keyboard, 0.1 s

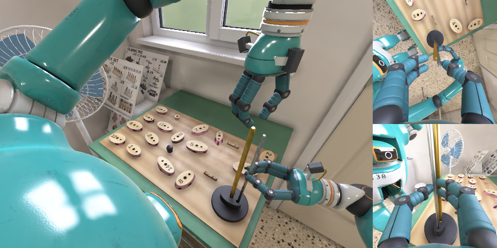R 165 373 251, -96 1 29, 29 1 96, 3, tips 0 -10 145, 12 10 146, -12 10 146. L 136 195 271, 0 100 0, 94 0 35, 26, tips 0 22 146, 12 -21 147, -12 -21 147. Base. Camera 564, -1 63 78, 100 1 0

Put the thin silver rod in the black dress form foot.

R> f2 x3
